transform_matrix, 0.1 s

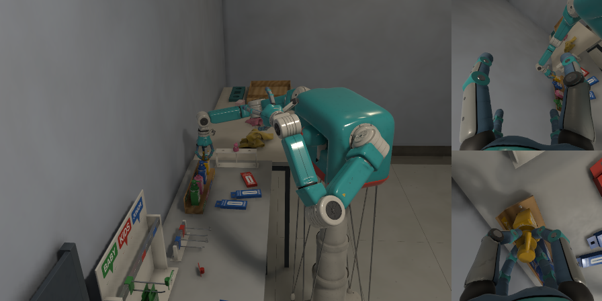R 463 -574 950, 2 -1 -100, 4 100 -1, 25, tips 0 -19 123, 19 0 123, 0 20 123, -20 0 123. L 348 70 1419, 3 -100 -7, -97 -1 -22, 126, tips 0 73 123, 73 0 123, 0 -73 123, -73 0 123. Base. Camera 817 1456 1956, -20 -88 -43, -97 25 -5
right matrix: -0.999 0.036 0.019 0.463 0.036 0.999 -0.006 -0.574 -0.019 -0.005 -1.000 0.950; gripper: 0.025; thumb: 0.000 -0.019 0.123; index: 0.019 0.000 0.123; middle: 0.000 0.020 0.123; ring: -0.020 0.000 0.123
left matrix: -0.223 -0.974 0.026 0.348 -0.074 -0.010 -0.997 0.070 0.972 -0.224 -0.070 1.419; gripper: 0.126; thumb: 0.000 0.073 0.123; index: 0.073 0.000 0.123; middle: 0.000 -0.073 0.123; ring: -0.073 0.000 0.123
base: 0.000 0.000 0.000

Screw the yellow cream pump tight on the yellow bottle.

right matrix: -0.878 0.479 0.017 0.463 0.479 0.878 -0.006 -0.574 -0.018 0.003 -1.000 0.949; gripper: 0.011; thumb: 0.000 -0.004 0.115; index: -0.005 0.000 0.111; middle: 0.000 -0.004 0.111; ring: 0.002 0.000 0.111
left matrix: -0.224 -0.974 0.026 0.347 -0.074 -0.010 -0.997 0.070 0.972 -0.225 -0.070 1.419
